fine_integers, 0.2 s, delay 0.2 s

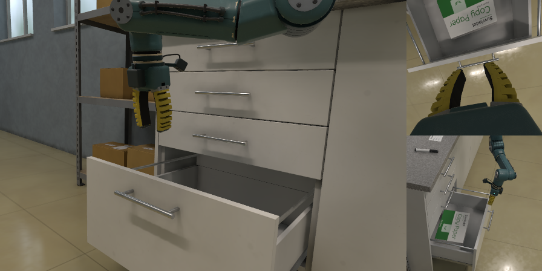R 263 21 566, 4 -19 -98, -100 -4 -3, 43. Camera -198 435 640, 60 -78 -14, -79 -62 6
26339,2140,56620,21748,-21026,2442,4350

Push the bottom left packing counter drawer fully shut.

20263,3672,49214,20547,-19657,4805,0
